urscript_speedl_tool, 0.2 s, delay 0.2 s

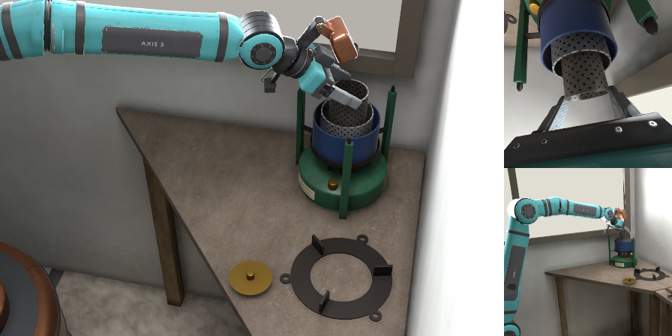R 169 927 1174, 78 61 12, -15 0 99, 74. Camera 1184, -2 70 72, 100 2 0

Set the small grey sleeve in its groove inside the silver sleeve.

speedl(in_tool([0.026, 0.004, 0.022, 0.00, 0.00, 0.00]), a=5)
rq_move(113)
